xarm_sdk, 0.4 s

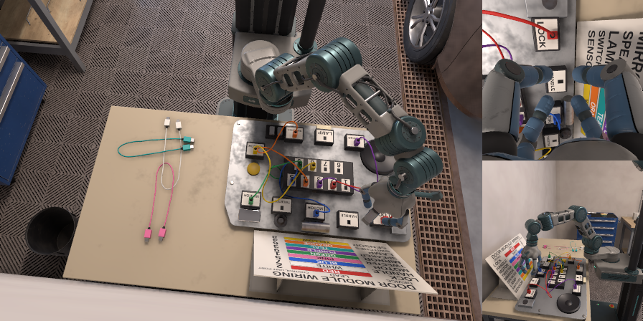R 574 371 164, 12 6 -99, 70 -71 5, 42, tips 0 -31 158, 31 0 158, 0 30 158, -31 0 158. Base. Camera 830 6 1074, -38 -3 -93, -11 99 1
arm.set_servo_cartesian([573.7, 370.6, 163.8, 177.2, -7.3, 44.8])
arm.set_gripper_position(223)
arm.move_thumb(0.0, -30.7, 157.6)
arm.move_index(30.6, 0.0, 157.6)
arm.move_middle(0.0, 30.4, 157.7)
arm.move_ring(-30.6, 0.0, 157.6)
base.move(0.0, 0.0, 0.0)

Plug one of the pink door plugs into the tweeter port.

arm.set_servo_cartesian([592.2, 251.3, 176.8, 172.7, -10.0, 62.7])
arm.set_gripper_position(224)
arm.move_index(30.7, 0.0, 157.5)
arm.move_middle(0.0, 30.6, 157.6)
arm.move_ring(-30.8, 0.0, 157.6)
